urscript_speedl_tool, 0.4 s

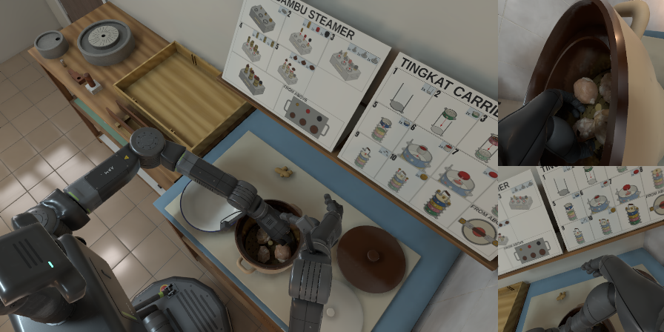R 109 759 304, -37 61 71, 91 10 39, 96, tips 15 -12 123, 21 106 124, 4 106 125, -13 107 122, -28 104 102. L 55 1084 355, 26 94 23, -65 0 76, 51, tips 16 -15 124, 24 -82 125, 7 -80 125, -10 -40 64, -22 -40 57. Base. Camera 1140, -3 87 48, 100 4 0

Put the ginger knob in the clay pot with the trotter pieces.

speedl(in_tool([0.000, 0.000, 0.000, 0.00, 0.00, 0.00]), a=5) # right
rq_move(0) # right
set_thumb([0.000, 0.000, 0.000]) # right
set_index([0.000, 0.000, 0.000]) # right
set_middle([0.000, 0.000, 0.000]) # right
set_ring([0.000, 0.000, 0.000]) # right
set_little([0.000, 0.000, 0.000]) # right
speedl(in_tool([-0.008, 0.000, -0.026, 0.00, 0.00, 0.00]), a=5) # left
rq_move(123) # left
set_thumb([-0.003, 0.000, 0.000]) # left
set_index([-0.001, 0.002, 0.000]) # left
set_middle([0.000, 0.000, 0.000]) # left
set_ring([0.000, 0.000, 0.002]) # left
set_little([-0.001, 0.000, 0.003]) # left
set_base([0.000, 0.000, 0.000])
